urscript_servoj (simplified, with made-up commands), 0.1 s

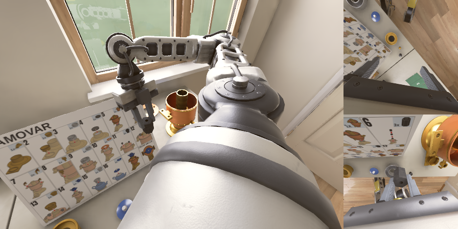R joints 82 82 -74 131 -72 102 71, 263 -297 233, -23 8 -97, -34 -94 1, 32. L joints 106 34 -85 107 -73 100 -105, 390 103 320, 0 0 -100, 0 100 0, 110. Torso joints 399. Base. Head -66 43. Camera 74 -75 526, 30 -66 -69, -91 -41 0
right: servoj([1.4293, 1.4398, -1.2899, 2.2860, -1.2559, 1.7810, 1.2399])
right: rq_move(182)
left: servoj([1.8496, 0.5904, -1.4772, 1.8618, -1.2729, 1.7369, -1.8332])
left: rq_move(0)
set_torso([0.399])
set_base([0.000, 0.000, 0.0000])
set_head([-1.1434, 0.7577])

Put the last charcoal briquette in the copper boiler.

right: servoj([1.4495, 1.6205, -1.2447, 2.2312, -1.1971, 1.8100, 1.2840])
right: rq_move(255)
set_base([0.000, 0.000, -0.0001])
